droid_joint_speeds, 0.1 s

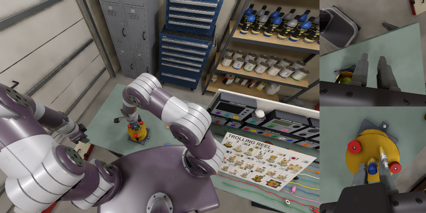R joints -41 36 33 89 -1 22 122, 356 71 152, 1 0 -100, -98 -17 -1, 26. L joints 32 6 39 113 0 21 -91, 305 341 240, 0 0 -100, 87 50 0, 22. Torso joints 893. Base. Camera 11 -13 896, 53 -12 -84, -22 -98 0

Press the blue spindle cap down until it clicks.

[0.00, -0.24, -0.06, 0.13, 0.00, 0.16, -0.01, 0.72, 0.00, 0.00, 0.00, 0.00, 0.00, 0.00, 0.00, 0.77, 0.000, 0.000, 0.000, 0.00]
